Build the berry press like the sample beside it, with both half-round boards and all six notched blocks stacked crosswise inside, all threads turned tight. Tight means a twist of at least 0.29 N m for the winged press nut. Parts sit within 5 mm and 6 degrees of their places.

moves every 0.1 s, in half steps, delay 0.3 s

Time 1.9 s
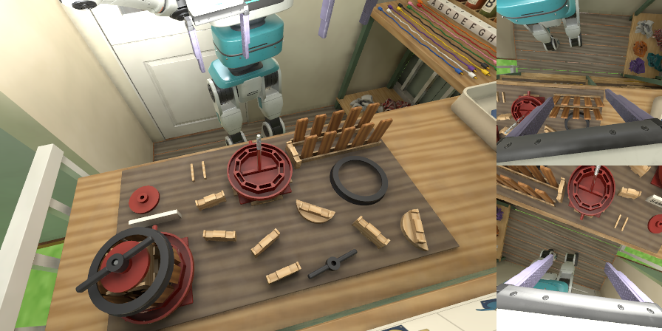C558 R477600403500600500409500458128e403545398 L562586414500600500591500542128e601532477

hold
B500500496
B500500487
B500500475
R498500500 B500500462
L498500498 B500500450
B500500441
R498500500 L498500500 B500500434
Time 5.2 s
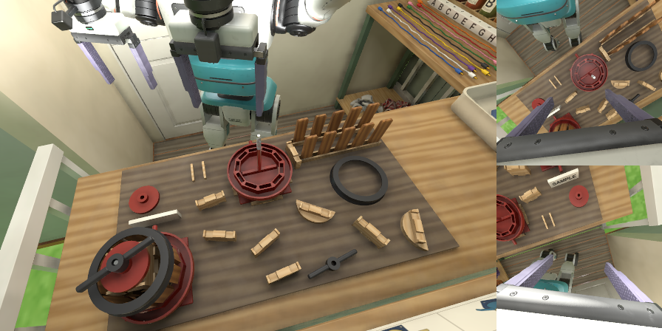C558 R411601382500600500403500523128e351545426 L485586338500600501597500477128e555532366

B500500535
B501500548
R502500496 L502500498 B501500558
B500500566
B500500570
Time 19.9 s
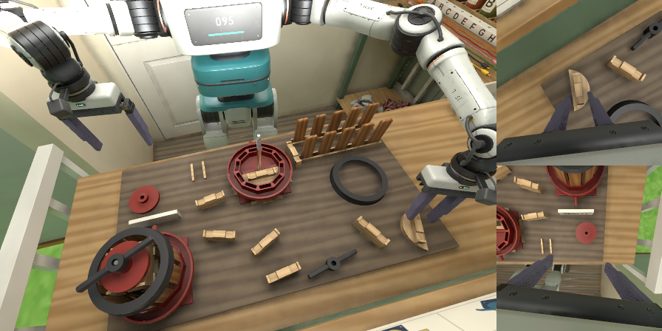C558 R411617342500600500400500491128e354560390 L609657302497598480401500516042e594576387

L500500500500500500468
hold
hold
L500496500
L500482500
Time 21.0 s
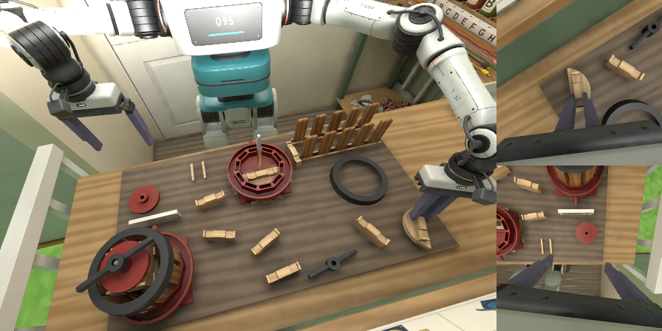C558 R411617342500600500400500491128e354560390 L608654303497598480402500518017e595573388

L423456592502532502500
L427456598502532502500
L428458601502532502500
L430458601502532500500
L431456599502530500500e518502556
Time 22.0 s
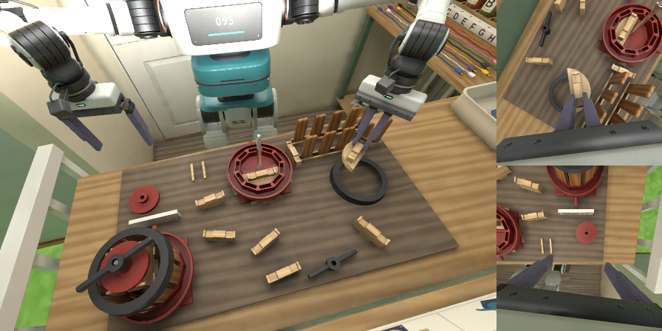C558 R411617342500600500400500491128e354560390 L569629347487598484425501566017e613565424

L381502541502536502500
L374502514502534500500e456442409
L372504492502532502500e436438392
L382514475502528502500e429454394
L395528464502522504500e427476401
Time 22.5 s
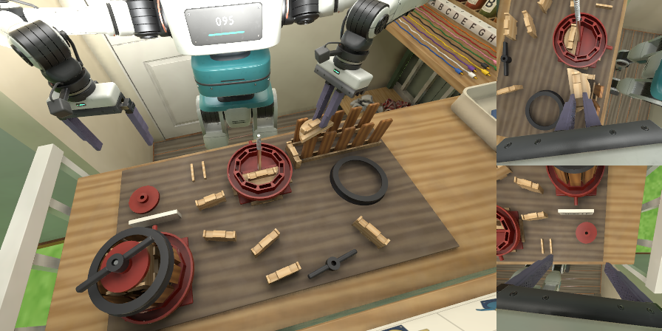C558 R411617342500600500400500491128e354560390 L543626365484598489449501586017e611560420

L406542455500518504500
L415552454500516502500
L438558465500512502500
L464560476
L485544488
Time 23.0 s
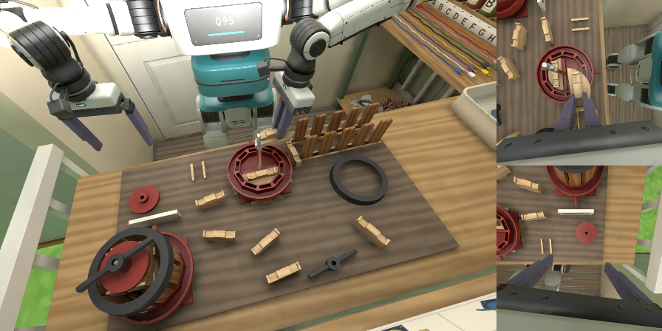C558 R411617342500600500400500491128e354560390 L513632358482598495471500596017e592550392

L494522495
L498508500
L498502500
hold
hold
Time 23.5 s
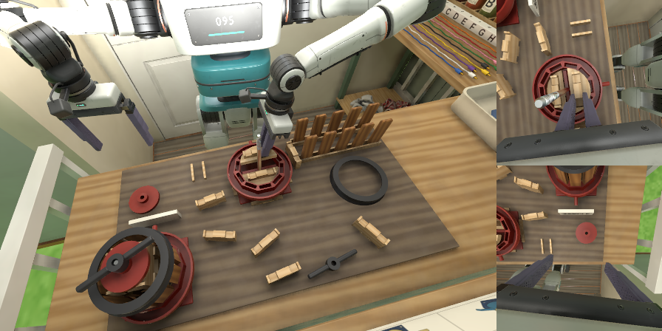C558 R411617342500600500400500491128e354560390 L504644353481598496476500597017e584555382

L499502494498502500500
L499504488
L501510490498500502500
L500516496
L500522500
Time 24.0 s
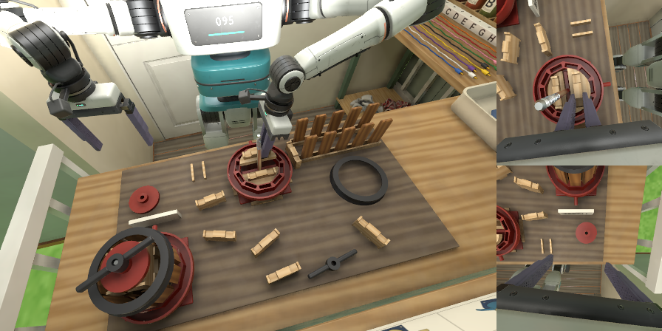C558 R411617342500600500400500491128e354560390 L504645352481598495477500597017e583555382

L500526500e493504493
L500526500
L500522500
L500512500
hold
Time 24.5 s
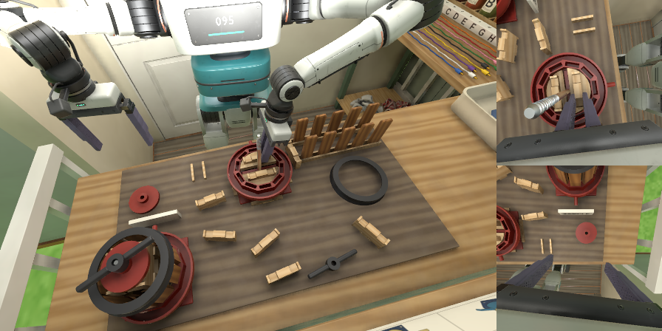C558 R411617342500600500400500491128e354560390 L504650351480598494477501597017e583557381

hold
L500502500500500500510
L500502500500500500506
hold
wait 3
L500490500
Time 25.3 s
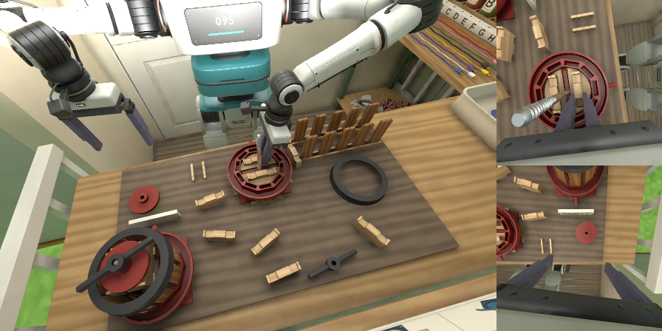C558 R411617342500600500400500491128e354560390 L504652351480598495477501597023e582558380

L500474500
L500446500502500500500
L500416500
L500392500
L500378500e503448528
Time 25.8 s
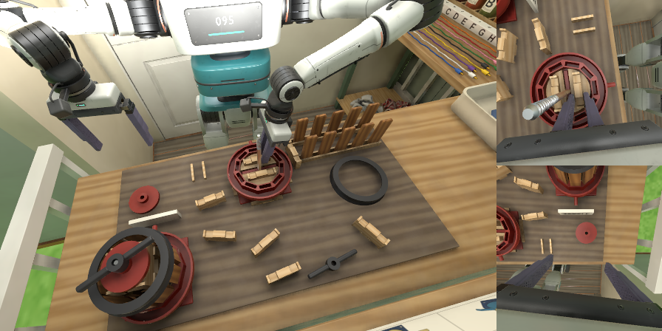C558 R411617342500600500400500491128e354560390 L504648351480598495477501597023e583557381

L500376498
L502380498500502498500
L512400485500508496500
L524426464503520490500
L529464443504528486516
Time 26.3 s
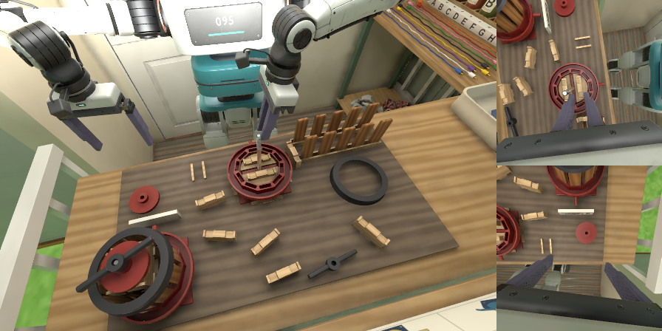C558 R411617342500600500400500491128e354560390 L504617351480598495477500597023e585546387

L528506429502534484500e458504465
L521540416498542480540
L513564405496548477540
L499578397494552477540
L490582394493554477540
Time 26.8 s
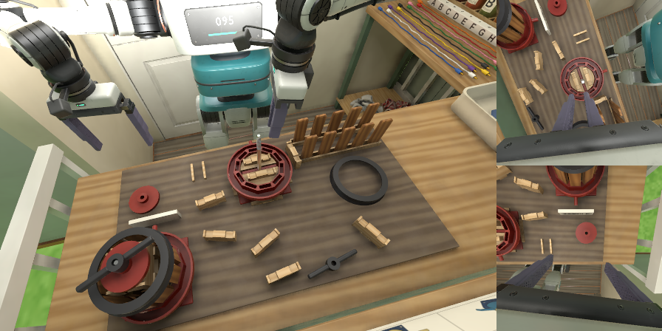C558 R411617342500600500400500491128e354560390 L511606337490600500501500600031e578542384

L480582393489552477534
L474582392486552478500
L474580392484552480500
L478578393482552482500
L482576407481544486500
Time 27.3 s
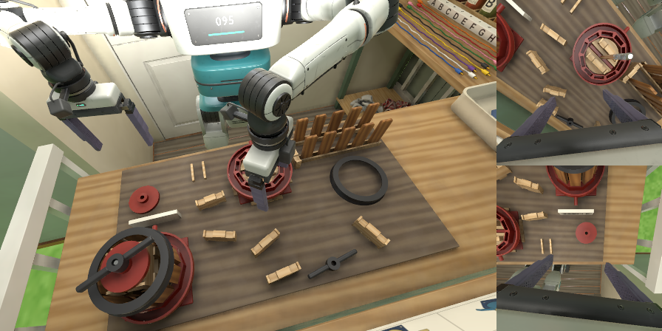C558 R411617342500600500400500491128e354560390 L509627310511599496548499588116e556554369

L489574434485532490500
L496560461491518495500
L498536484
L499516494
hold
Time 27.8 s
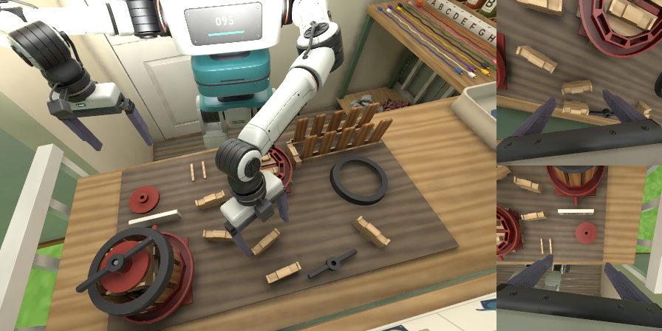C558 R411617342500600500400500491128e354560390 L505647287518596479577499564116e535570363

L500502500
hold
hold
L500512500
L502526500
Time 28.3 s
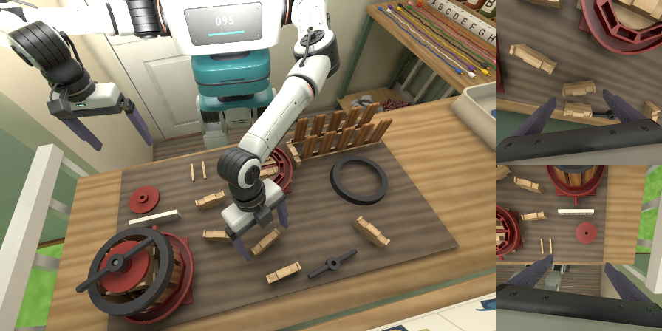C558 R411617342500600500400500491128e354560390 L505650286518596477578500563116e533573363

L500538500
L500544498
L500538500
L502526500498500500460
L500512500498500500460
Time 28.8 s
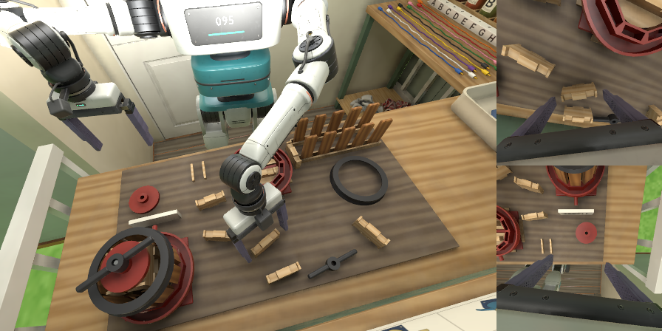C558 R411617342500600500400500491128e354560390 L505656286518596477578500563116e533576363

L500504500500500500460
L500500500500500500460
L500500500500500500460
L500500500500500500490
L500498500500500500490
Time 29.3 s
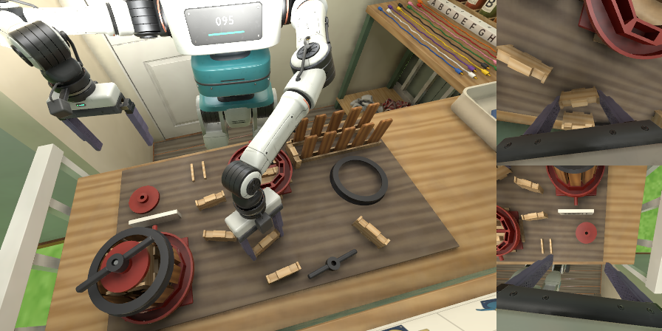C558 R411617342500600500400500491128e354560390 L505661286519595476578500563087e532580363

L500486500500500500490
L500470502500498500500
L496450516500490500500
L492438533500482500500
L481442558502466500500e508444505
L471452581502450500500
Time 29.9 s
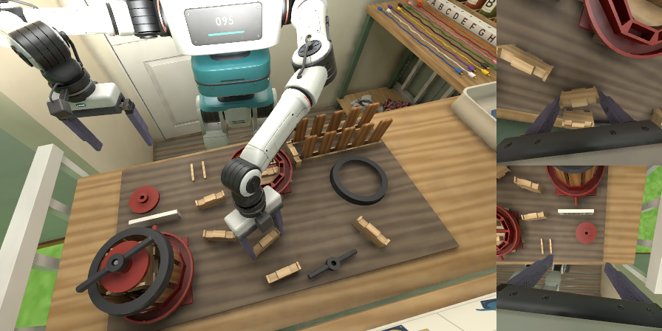C558 R411617342500600500400500491128e354560390 L505658286519595476577500563087e533578363

L459454596502442500500
L456452602502438500500
L460452606502436500500
L468454609502436500500
L482460605502440500500
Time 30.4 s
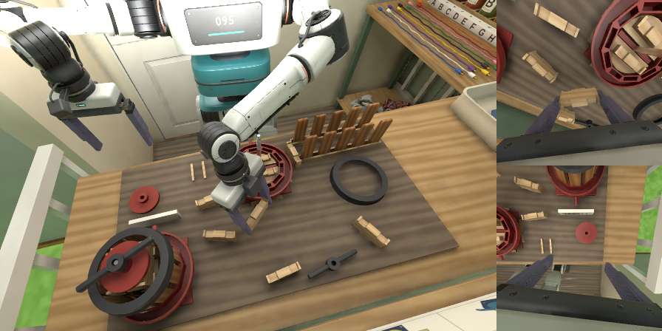C558 R411617342500600500400500491128e354560390 L498643303525595484550501587087e535564364

L500470595502446500500e519462512
L513498580502456500500
L519524566502466500500
L517544544502476500500
L511552523502486500500
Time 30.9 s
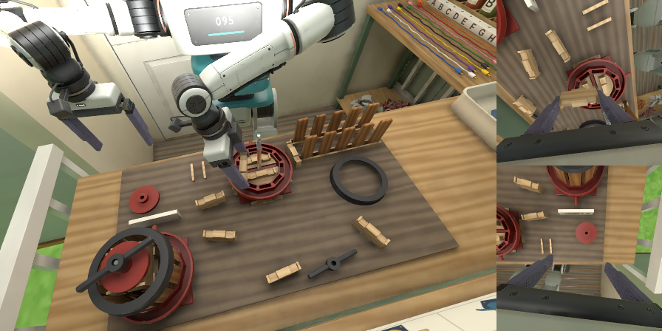C558 R411617342500600500400500491128e354560390 L492632331530595500496501600087e536552367

L505540509
L500520502
hold
hold
hold
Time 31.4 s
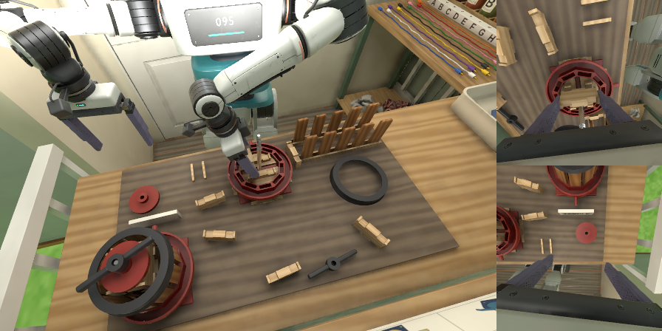C558 R411617342500600500400500491128e354561390 L495642342529595507477500597087e541555367

L500502500
L502504500
L502508500
L500514500
L498518500
L498518500
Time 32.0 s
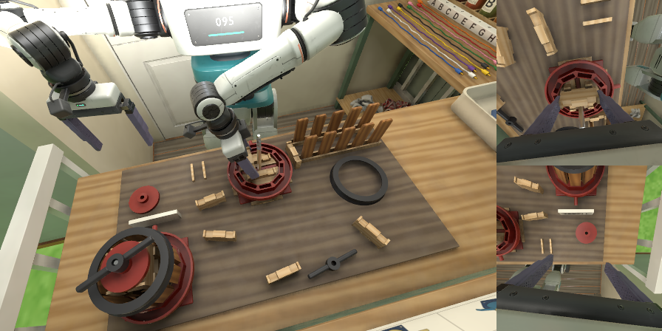C558 R411617342500600500400500491128e354560390 L495643342529595507477500597087e541555367

L500510500
hold
hold
L500504500498502500518
hold
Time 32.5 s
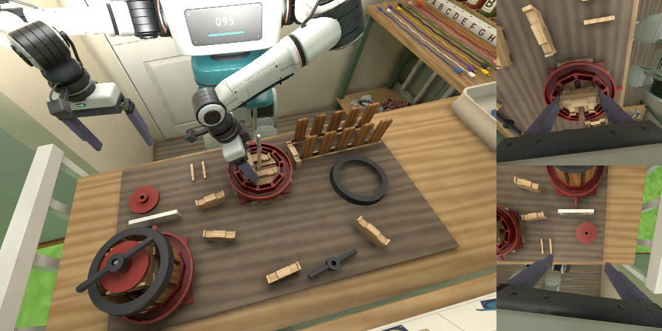C558 R411617342500600500400500491128e354560390 L495647342529595507477500597087e540557366

L500504500500500500500
hold
L500490500
L500476500
L498454498500500502500
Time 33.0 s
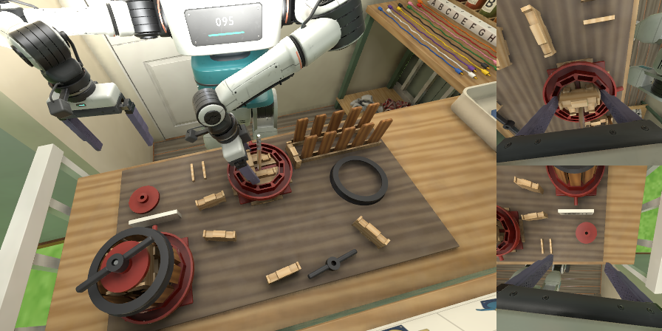C558 R411617342500600500400500491128e354561390 L495647342529595506477500597105e540557366

L492434495499498506500
L478432483499496512483
L457446469496494522500
L443476455493490529460
L433512448490488533460
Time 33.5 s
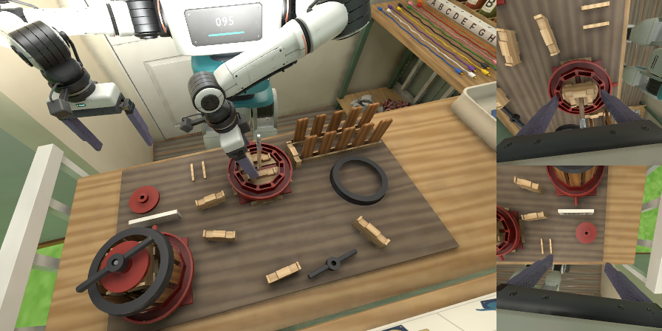C558 R411617342500600500400500491128e354560390 L494636341526596506477500597105e542553367

L426542443488488537460
L420560439485488541460
L431568448488490535477e507550489
L456568465491494523500e499544490
L476556481494496513500e501532494
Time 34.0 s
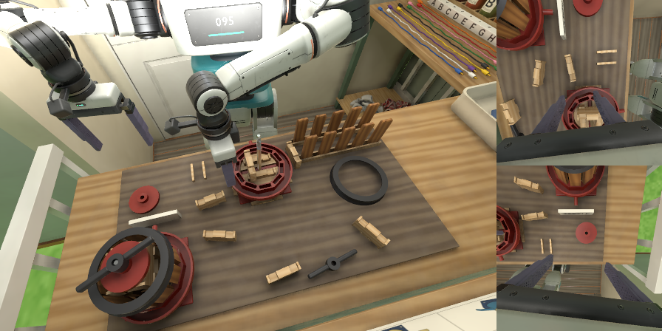C558 R411617342500600500400500491128e354560390 L477637327497600499467500594065e543556366

L491534495
L498516500
hold
hold
hold
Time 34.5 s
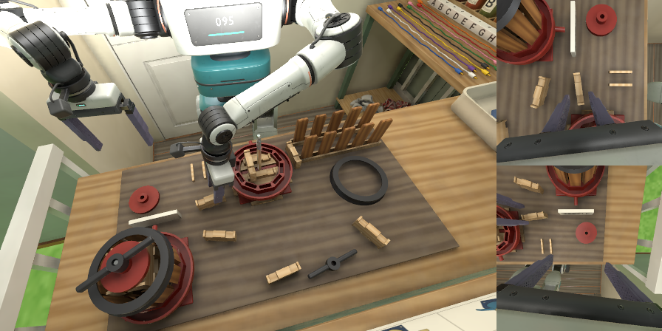C558 R411617342500600500400500491128e354560390 L468650321481598493463500593046e543567364

hold
L500512500
L502524502
L500538502
L500544500
L500538500
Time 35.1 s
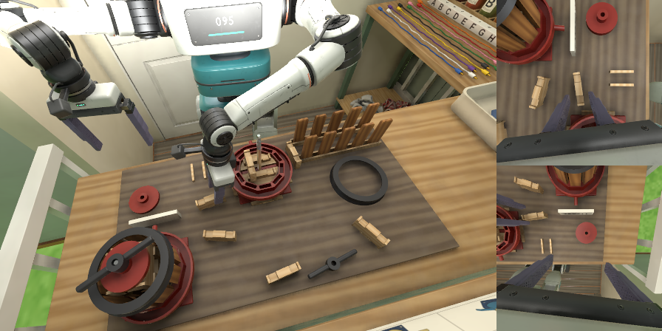C558 R411617342500600500400500491128e354560390 L468652321481598493463500593046e543567364

L500526500498500500460
L500512500498500500460
L500504500500500500460
hold
L500500500500500500466
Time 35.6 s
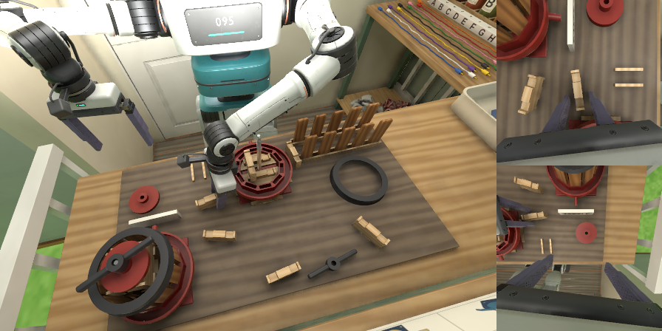C558 R411617342500600500400500491128e354560390 L468661321481598492463501593046e542572363

hold
L500496500
L500484500
L502464500
L509438505500492500500
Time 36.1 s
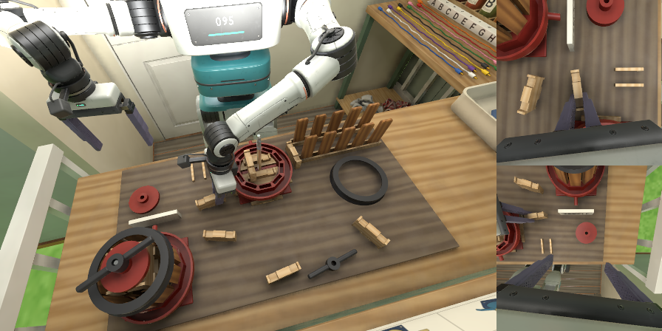C558 R411617342500600500400500491128e354560390 L468661321482598492463500593017e542573363

L519414512500482500500
L532398524502466500500
L545390533502454500500
L550388536502448500500
L550388536502448500500e542416543
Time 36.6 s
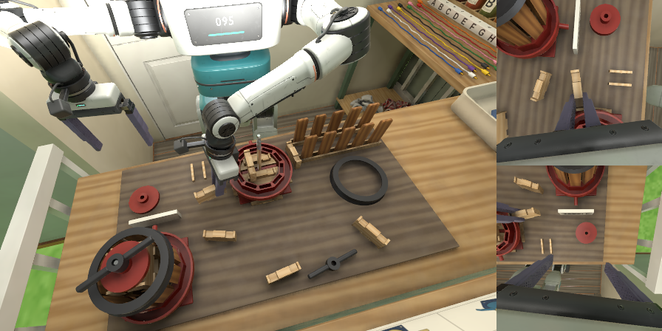C558 R411617342500600500400500491128e354560390 L471646323482598490454501589017e546564365

L550390536502448498500
L552396536502448498500
L554416538502444500500
L560440541500440500500
L566466544500436498500
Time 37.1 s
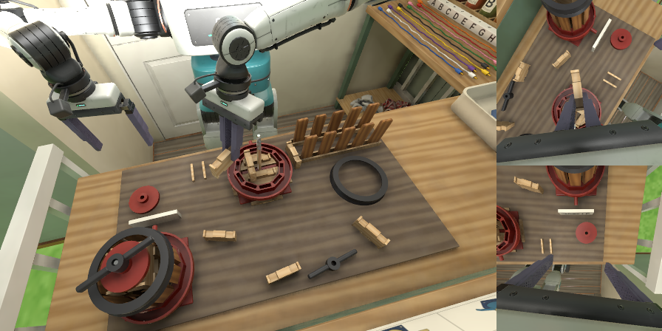C558 R411617342500600500400500491128e354561390 L485615333489598483418500557017e559542375

L567486546502432500500
L564510543502436500500e528472541
L554532538502446500500
L535564526502464498500
L519594512500480498500
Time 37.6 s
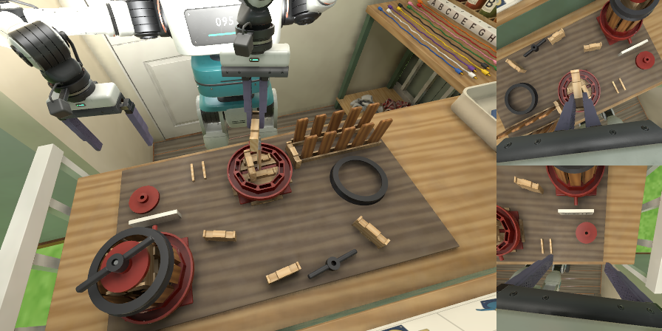C558 R411617342500600500400500491128e354561390 L501604344499598479400499501017e569530388

L508614503500492500500
L502618502
L500602502e480530464
L498578500
L498548500
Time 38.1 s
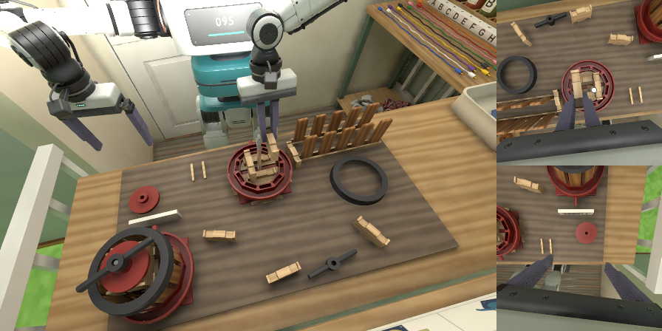C558 R411617342500600500400500491128e354560390 L508627349505598481403500477017e571531388

L500524500
L500508500
hold
hold
L496500500496498498500
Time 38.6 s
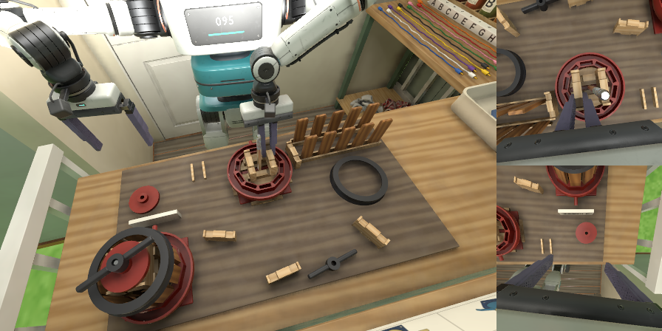C558 R411617342500600500400500491128e354560390 L508643350504598481403500477017e567538381

L492502501494498497500
L492508501494500497500
L496512500
L500516500
L502516500
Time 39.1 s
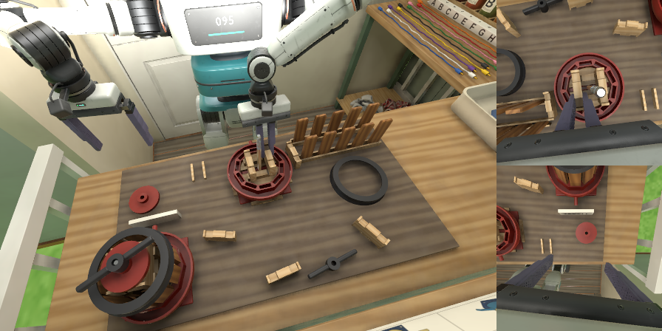C558 R411617342500600500400500491128e354560390 L507643350506597478403501476017e565537380

L500512500
hold
L500500500
hold
L500502500500500500510
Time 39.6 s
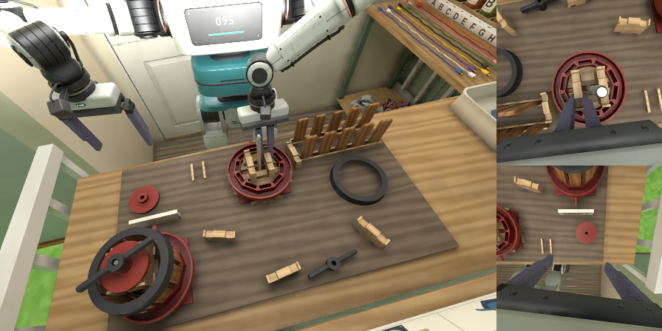C558 R411617342500600500400500491128e354560390 L507647350506597477403501477017e563538379

L500502500500500500508
hold
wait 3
L500496500
L500482500
L500464500
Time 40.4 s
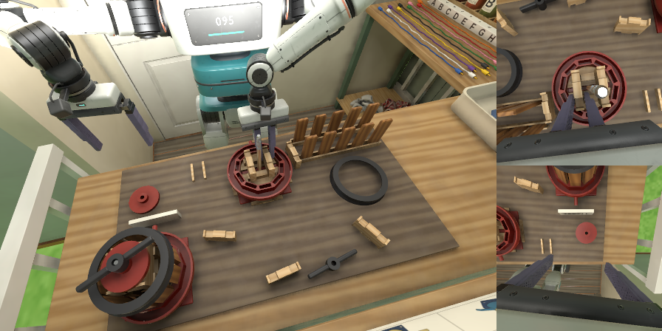C558 R411617342500600500400500491128e354560390 L507647350506597477403501477025e563539379

L506440499
L515424496500504500500
L537434490502512500500
L560456483502520500515e573500546
L582484467502530500500e585522546
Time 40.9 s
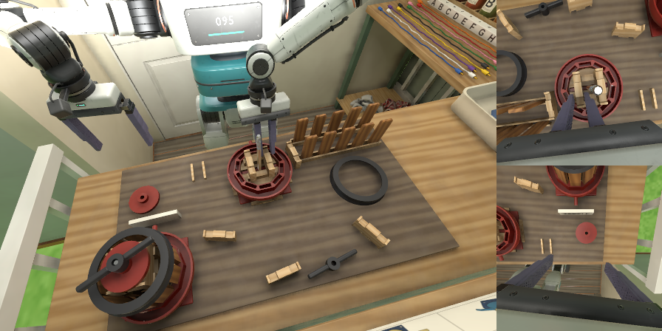C558 R411617342500600500400500491128e354560390 L507639349506597477403501477025e566535382

L598506453502538500540e588544540
L601516439502542500540
L599518427500544498540e568570522
L594518418500544496530e545568507
L588518411500544498529e523552494
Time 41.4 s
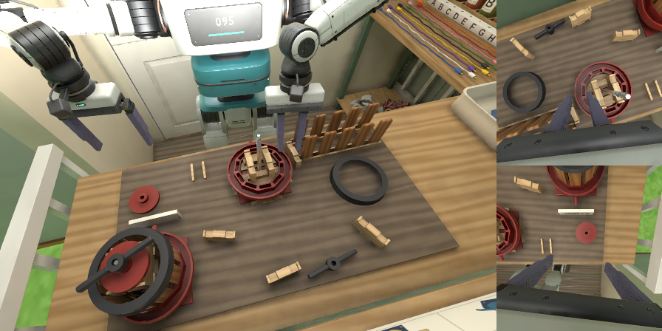C558 R411617342500600500400500491128e354560390 L525630343500598478400500499048e586539394

L583518407500546498500e504538482
L581518404500546498500
L581518404500544498500
L579516406498544498500
L572520417498540498500
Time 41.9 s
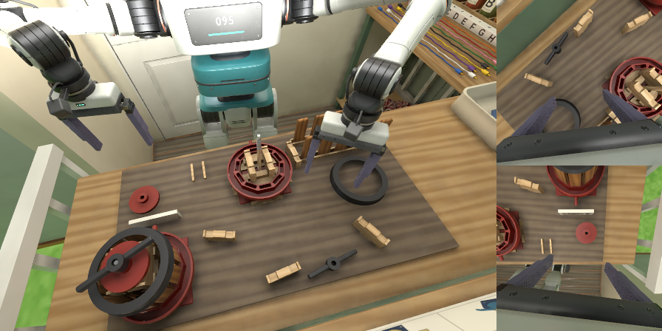C558 R411617342500600500400500491128e354560390 L551635320491598481408499540116e596554395

L562526430498534498500
L544542451498526498500
L528556469498516498500
L512546483498508498500
L501524492
